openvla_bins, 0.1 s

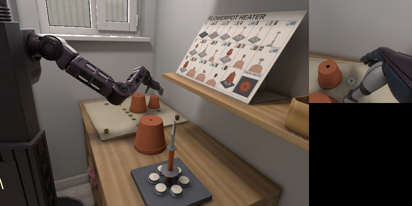R -7 -71 1232, -12 63 77, 99 -1 16, 81, tips 13 -9 104, 18 86 105, 3 88 105, -10 88 102, -23 84 88. Base. Camera 1319, 5 -93 -37

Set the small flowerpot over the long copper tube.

131 122 144 129 127 128 255 128 128 128 128 128 128 128 128 128 128 128 128 128 128 128 128 128 128
